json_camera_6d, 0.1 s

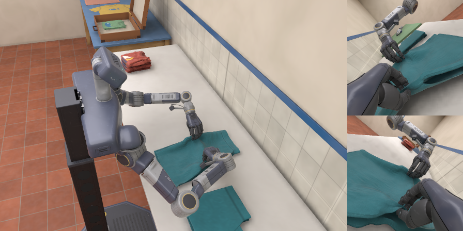R 172 242 1592, -11 57 81, -29 -80 52, 2, tips 20 35 124, 24 52 126, 5 52 126, -12 48 122, -27 49 110. L 111 125 1740, 9 93 35, -30 -31 90, 0, tips 17 -44 121, 21 -60 125, 4 -59 125, -13 -56 122, -28 -57 109. Base. Camera 1226, 1 -79 -62
{"right": {"position": [0.172, 0.242, 1.592], "rotation": [-0.949, 0.182, -0.256, -0.294, -0.801, 0.522], "gripper": 0.002, "thumb": [0.020, 0.035, 0.124], "index": [0.024, 0.052, 0.126], "middle": [0.005, 0.052, 0.126], "ring": [-0.012, 0.048, 0.122], "little": [-0.027, 0.049, 0.110]}, "left": {"position": [0.111, 0.125, 1.740], "rotation": [-0.951, 0.182, -0.251, -0.297, -0.306, 0.904], "gripper": 0.000, "thumb": [0.017, -0.044, 0.121], "index": [0.021, -0.060, 0.125], "middle": [0.004, -0.059, 0.125], "ring": [-0.013, -0.056, 0.122], "little": [-0.028, -0.057, 0.109]}, "base": [0.000, 0.000, 0.000]}

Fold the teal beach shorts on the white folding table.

{"right": {"position": [0.172, 0.238, 1.588], "rotation": [-0.950, 0.182, -0.256, -0.294, -0.801, 0.521], "gripper": 0.000, "thumb": [0.018, 0.060, 0.114], "index": [0.020, 0.037, 0.119], "middle": [0.005, 0.042, 0.121], "ring": [-0.012, 0.048, 0.122], "little": [-0.028, 0.050, 0.110]}, "left": {"position": [0.111, 0.121, 1.737], "rotation": [-0.950, 0.180, -0.254, -0.300, -0.317, 0.900], "gripper": 0.000, "thumb": [0.018, -0.059, 0.114], "index": [0.020, -0.048, 0.121], "middle": [0.004, -0.054, 0.122], "ring": [-0.012, -0.056, 0.122], "little": [-0.027, -0.058, 0.109]}, "base": [0.000, 0.000, 0.000]}
